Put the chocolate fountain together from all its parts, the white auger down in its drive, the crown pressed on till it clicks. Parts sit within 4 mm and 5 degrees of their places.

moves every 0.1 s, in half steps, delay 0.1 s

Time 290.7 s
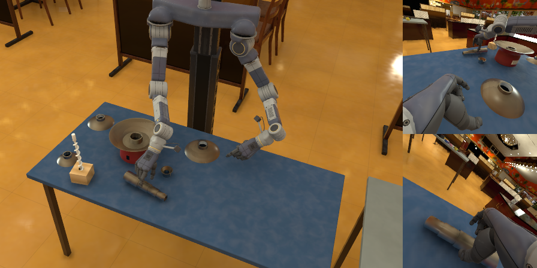C541 R457829539491598481449479417040t515509624i515584625m506543574r490540566l478539559e461776648 L558822591447573543564500577049t515497624i515409625m506456574r490460566l478461560e604783664

R497534499t501511499i501489499m500500498r500500499l500500499
R498518501t500496500i500505500m500500501r500500501l500500501
R499504503
hold
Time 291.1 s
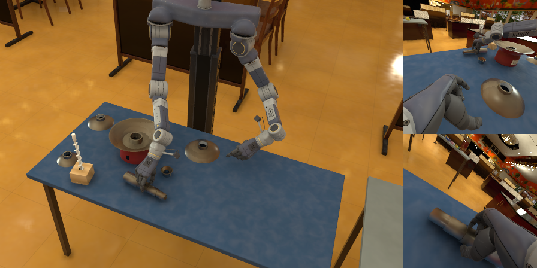C541 R457835538491598481449479416028t515517624i516576625m506544573r490540565l479539559e461775647 L558822591447573543564500577049t515497624i515409625m506456574r490460566l478461560e604783664

Rt500505500i500495500
Rt500506500i500495500
Ri500495500
Rt500504500i500502500
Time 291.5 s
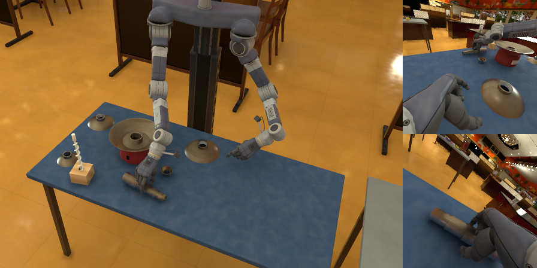C541 R457835538491598481449479416031t515515624i515579626m506543574r490540566l479539559e461775647 L558822591447573543564500577049t515497624i515409625m506456574r490460566l478461560e604783664

Rt500499500i500499500
Rt500506499i500492499m500500499r500500499l500500499
Rt500502500i500497500m500500501r500500501l500499500
Rt500504500i500495500
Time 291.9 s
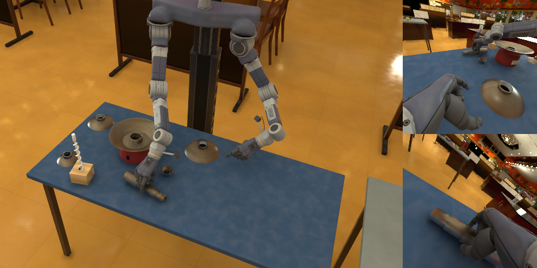C541 R457835538491598481449479417026t515518624i515575625m506543574r490540565l478539559e461775647 L558822591447573543564500577049t515497624i515409625m506456574r490460566l478461560e604783664

Rt500506499i500494499m500501500r500500501l501500500
Rt501515497i502484497m500500497r500500497l501501498
Rt502524494i503475493
Rt502524494i503475493m500500497l501500497
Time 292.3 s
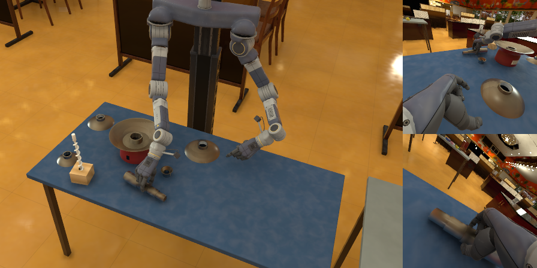C541 R457835538491598481449479416024t515520624i515574625m506544573r490540566l479539559e461775647 L558822591447573543564500577049t515497624i515409625m506456574r490460566l478461560e604783664

Rt502526493i503475493m500500497r500500497l500500498
Rm500500497l500500498
Rm500500497r500500497l500500498
Rm500500497r500500497l501501498
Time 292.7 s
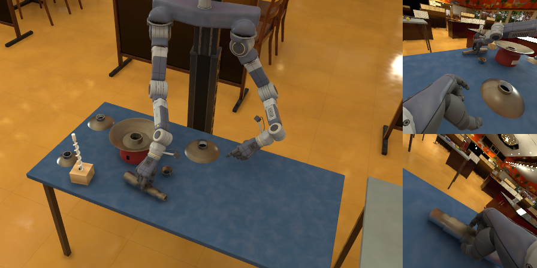C541 R457835538491598481449479416023t515520624i516573625m506544569r490540562l479540556e461775647 L558822591447573543564500577049t515497624i515409625m506456574r490460566l478461560e604783664

hold
Rm500500497r500501497l500501498
hold
R499494503t503528492i503473492m500500497r500501498l500500498
R499478503t503530491i503471491m500501498r500501498l500501498
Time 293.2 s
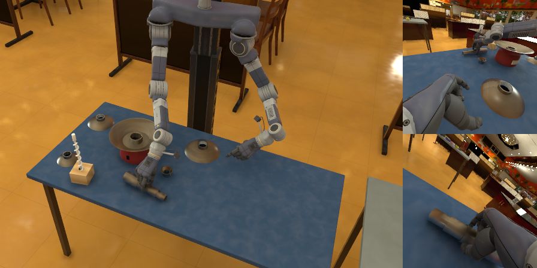C541 R457835538491598481449479416023t515521624i516573625m506544565r490541558l479541553e461775647 L558822591447573543564500577049t515497624i515409625m506456574r490460566l478461560e604783664

R497456503499500498500t504531490i503470490
R496430506496498491500m500501499r499501499
R496414511493496484500
R491420515491496475500
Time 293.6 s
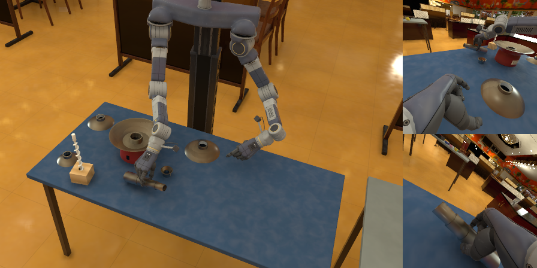C541 R457825539496598479449480416023t517521624i514572625m506545563r490542556l478542551e460778650 L558822591447573543564500577049t515497624i515409625m506456574r490460566l478461560e604783664

R489438516488496468500
R490452517485494467500
R490458517485494467500t500531490r500501500
R490462517485494467500
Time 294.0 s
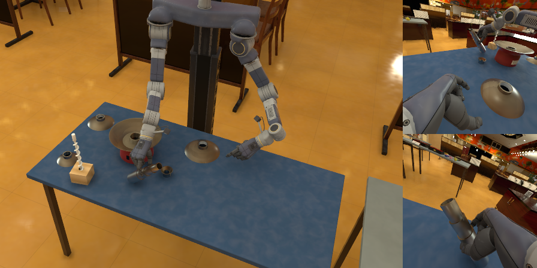C541 R456811542522593470448485416023t517521624i514572625m506545563r490542556l478542551e456784658 L558822591447573543564500577049t515497624i515409625m506456574r490460566l478461560e604783664

R490464517485494467500
R490466517487494466500
R490466517487494466500
R491464515486494464500
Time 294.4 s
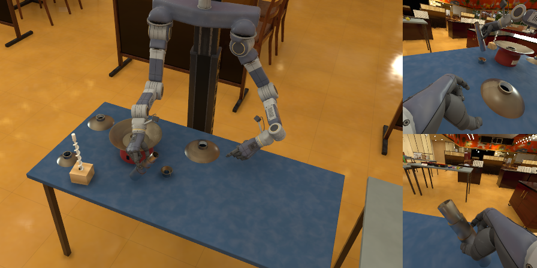C541 R455804545543582463448489415023t516521624i514572625m506545563r490543556l478542551e454786662 L558822591447573543564500577049t515497624i515409625m506456574r490460566l478461560e604783664

R492466517485494465500
R490466517485494467500
R492466517487494466500
R492466517487494466500
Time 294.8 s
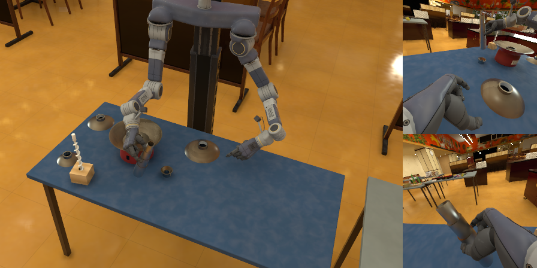C541 R454797548563565458450493414023t515521624i514572625m506545563r490543556l478542551e452788665 L558822591447573543564500577049t515497624i515409625m506456574r490460566l478461560e604783664

R494466516485494467500
R494466516485494465500
R494468516485492465500
R492468517485494467500
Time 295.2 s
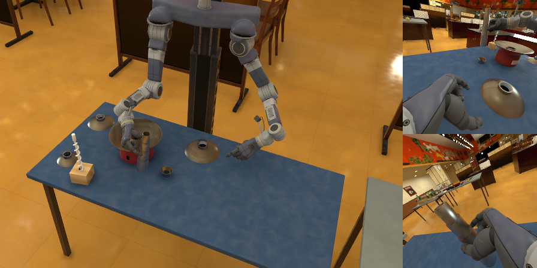C541 R453789550579542455452496412023t515521624i514572625m506545563r490543556l478542551e452789668 L558822591447573543564500577049t515497624i515409625m506456574r490460566l478461560e604783664

R494468516487494466500t501531490
R496468515486494464500
R496468515485494465500
R496468515486494469500t504530491
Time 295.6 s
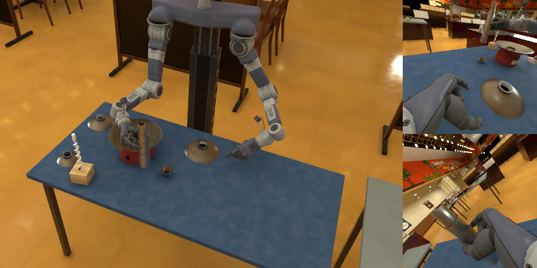C541 R452780554589512456456499410023t512521624i514572625m506545563r490543556l478542551e452789669 L558822591447573543564500577049t515497624i515409625m506456574r490460566l478461560e604783664

R496470515487494471500
R499476512489494476500t506530491
R497484508493496484500
R498490505496498491500
